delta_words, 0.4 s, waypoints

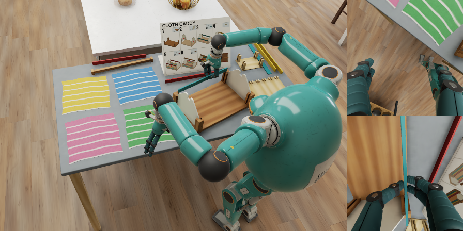R 252 1104 1200, -2 100 7, -56 -7 82, 0, tips 0 -8 145, 12 9 146, -12 9 146. L -2 1017 703, -2 100 0, 66 2 75, 126, tips 0 75 145, 12 -74 147, -12 -74 147. Base. Camera 2090, 4 77 64, 100 -5 0

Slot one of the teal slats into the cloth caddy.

R down 5 tipaway 0 open 1t500522488i500483492m500482491 L right 0 tipaway 0t500500500 B500500500
